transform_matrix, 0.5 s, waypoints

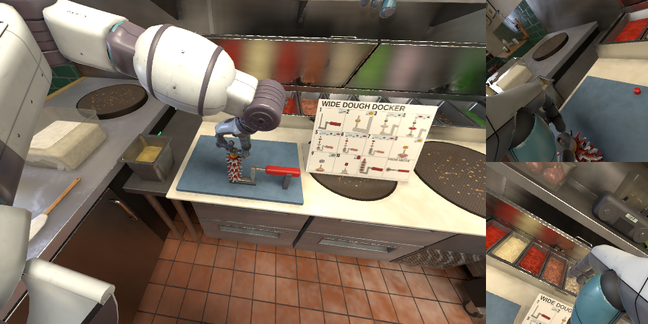R 682 -125 1461, 0 0 -100, 100 0 0, 119, tips 21 -14 152, 30 130 154, 6 130 155. L 559 159 1082, -1 -1 -100, -36 -93 1, 17, tips 24 -32 133, 25 -84 135, 9 -55 93. Base. Head 14 48. Camera 154 20 1503, 65 17 -74, 25 -97 0
right matrix: 0.000 1.000 -0.004 0.682 1.000 0.000 0.002 -0.125 0.002 -0.004 -1.000 1.461; gripper: 0.119; thumb: 0.021 -0.014 0.152; index: 0.030 0.130 0.154; middle: 0.006 0.130 0.155
left matrix: 0.932 -0.364 -0.007 0.559 -0.364 -0.932 -0.007 0.159 -0.004 0.009 -1.000 1.082; gripper: 0.017; thumb: 0.024 -0.032 0.133; index: 0.025 -0.084 0.135; middle: 0.009 -0.055 0.093
base: 0.000 0.000 0.000
head: 0.253 0.833

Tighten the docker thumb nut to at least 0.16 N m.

left matrix: 0.903 -0.430 -0.006 0.559 -0.430 -0.903 -0.010 0.158 -0.001 0.012 -1.000 1.081; gripper: 0.013; thumb: 0.024 -0.034 0.133; index: 0.027 -0.077 0.135; middle: 0.009 -0.054 0.092
head: 0.252 0.830
